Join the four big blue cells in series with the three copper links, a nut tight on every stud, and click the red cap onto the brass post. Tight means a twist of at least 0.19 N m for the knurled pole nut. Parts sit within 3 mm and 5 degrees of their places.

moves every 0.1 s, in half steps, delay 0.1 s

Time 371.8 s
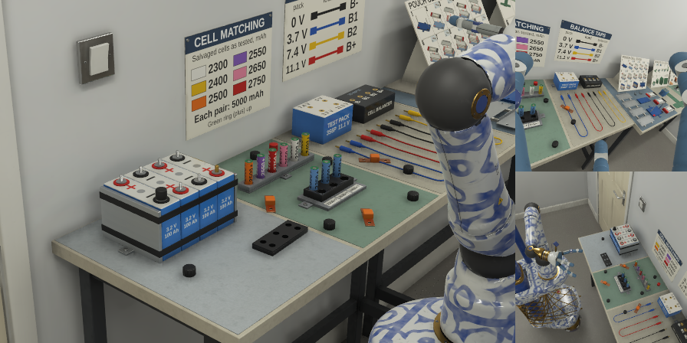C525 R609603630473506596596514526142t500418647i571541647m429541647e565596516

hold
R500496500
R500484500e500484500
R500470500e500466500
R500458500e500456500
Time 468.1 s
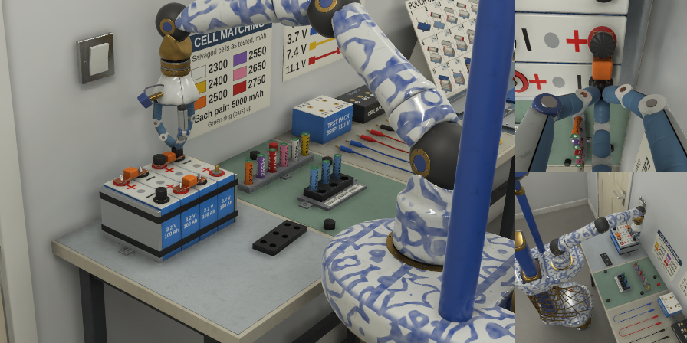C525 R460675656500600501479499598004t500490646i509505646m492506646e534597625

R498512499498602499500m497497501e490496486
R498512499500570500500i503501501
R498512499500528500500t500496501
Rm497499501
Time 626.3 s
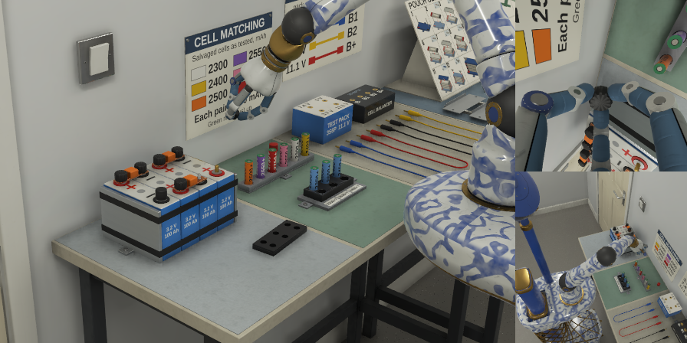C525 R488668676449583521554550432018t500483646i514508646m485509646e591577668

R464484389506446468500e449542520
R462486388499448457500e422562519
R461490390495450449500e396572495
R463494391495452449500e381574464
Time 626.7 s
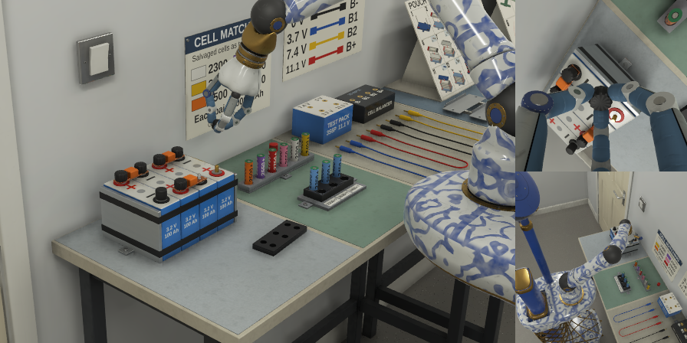C525 R481665655466594508584534457018t500483646i514508646m485509646e581584671

R470504398495460456500
R475516413497470465500
R481528438498482477500
R486536458499490487500
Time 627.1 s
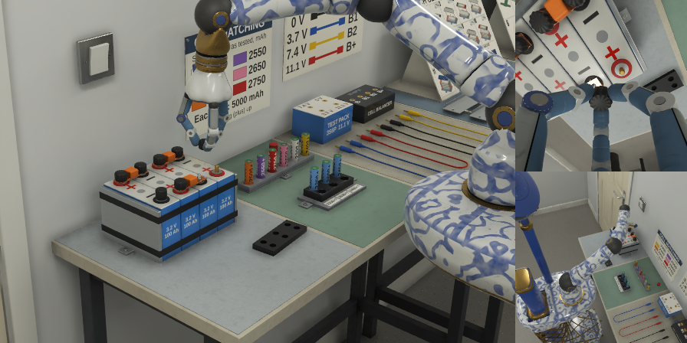C525 R476667633495600499598504482018t500483646i514508646m485509646e558599660

R496534481
R499528494
R500516500
hold
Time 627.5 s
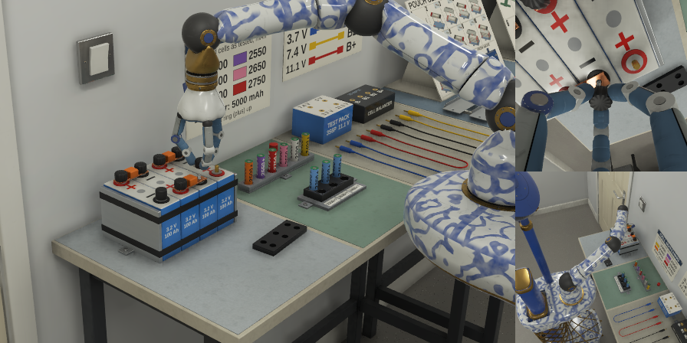C525 R475674629499600498599501484018t500483646i514508646m485509646e552605656

hold
Ri486491491
hold
R497502501
R497506501
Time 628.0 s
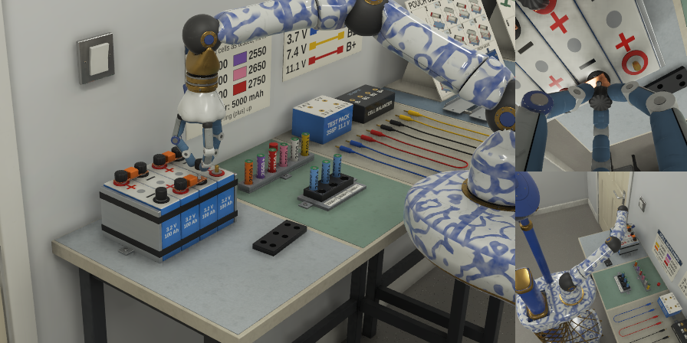C525 R475674629499600498599501484018t500483646i514508646m485509646e552605656

R496510500
R496510500
R498508499
R500508500
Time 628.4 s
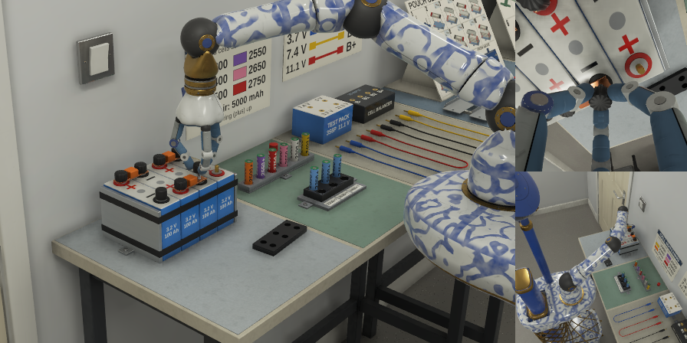C525 R474676629499600498599501484018t500483646i514508645m485509646e551606655

R500510500
R500510500500498500500
R500510500
R500508500
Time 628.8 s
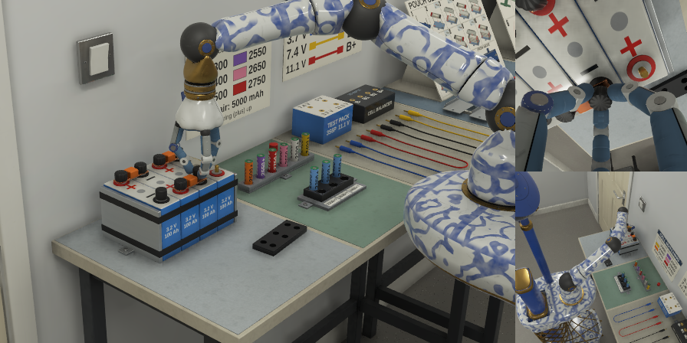C525 R474678629499600498599501485018t500483646i514508645m485509646e551607656

R500504500
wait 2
Rt500506497i493495496m507495496
R500502500t500499500i499500500m501500500
Ri501500500m499500500
Rt500499500i501501500m499501500
Rt500498500i502501500m498501500
